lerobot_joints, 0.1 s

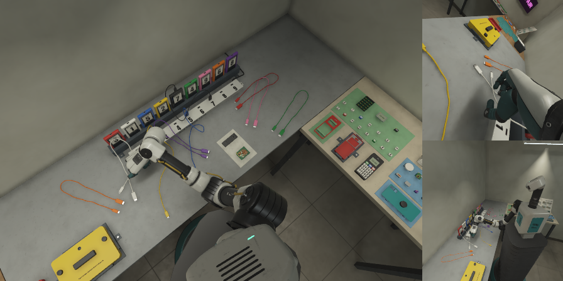R joints 20 5 98 42 -95 -63, 496 -148 61, 13 4 -99, 30 95 8, 16, tips 17 25 107, 17 69 108, 7 44 74, -10 40 66, -22 39 60. Torso joints 423. Base. Camera 88 -38 1143, 18 -33 -93, -87 -49 1
{"j1.pos": 20.3, "j2.pos": 4.6, "j3.pos": 97.8, "j4.pos": 41.9, "j5.pos": -95.1, "j6.pos": -62.6, "grip.pos": 17, "thumb_x.pos": 17.3, "thumb_y.pos": 24.9, "thumb_z.pos": 106.5, "index_x.pos": 17.0, "index_y.pos": 68.6, "index_z.pos": 107.6, "middle_x.pos": 6.5, "middle_y.pos": 43.6, "middle_z.pos": 74.3, "ring_x.pos": -9.6, "ring_y.pos": 40.4, "ring_z.pos": 66.1, "little_x.pos": -21.6, "little_y.pos": 39.3, "little_z.pos": 59.7, "t1.pos": 423.1, "forward.pos": 0.0, "left.pos": 0.0, "turn_left.pos": 0.0}

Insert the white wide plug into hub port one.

{"j1.pos": 20.3, "j2.pos": 5.0, "j3.pos": 97.8, "j4.pos": 42.3, "j5.pos": -95.0, "j6.pos": -62.6, "grip.pos": 17, "thumb_x.pos": 17.2, "thumb_y.pos": 25.0, "thumb_z.pos": 106.5, "index_x.pos": 17.2, "index_y.pos": 68.9, "index_z.pos": 107.5, "middle_x.pos": 6.5, "middle_y.pos": 43.7, "middle_z.pos": 74.5, "ring_x.pos": -9.7, "ring_y.pos": 40.4, "ring_z.pos": 66.2, "little_x.pos": -21.3, "little_y.pos": 39.3, "little_z.pos": 59.4, "t1.pos": 423.1, "forward.pos": 4.5, "left.pos": 15.2, "turn_left.pos": 5.2}
